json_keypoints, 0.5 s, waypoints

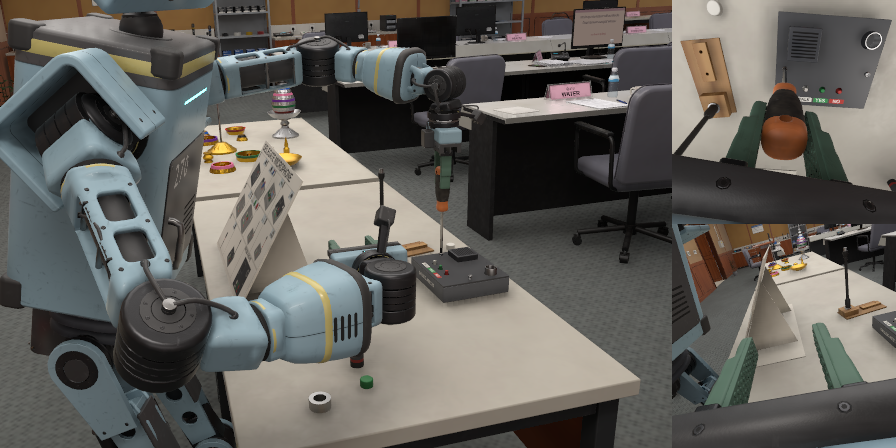R 382 -131 221, -24 97 -5, 97 24 0, 50. L 582 260 215, -1 0 -100, 14 -99 0, 32. Base. Camera 387 -1139 608, -3 94 -33, 100 2 -4
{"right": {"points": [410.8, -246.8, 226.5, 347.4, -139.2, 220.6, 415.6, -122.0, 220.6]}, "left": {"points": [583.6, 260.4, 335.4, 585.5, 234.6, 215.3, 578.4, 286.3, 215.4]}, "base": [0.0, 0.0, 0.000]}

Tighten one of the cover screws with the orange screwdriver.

{"right": {"points": [411.5, -246.5, 226.5, 348.1, -138.9, 220.5, 416.3, -121.7, 220.6]}, "left": {"points": [584.7, 260.4, 331.4, 582.2, 250.4, 211.4, 583.5, 271.1, 211.4]}, "base": [0.0, 0.2, 0.000]}
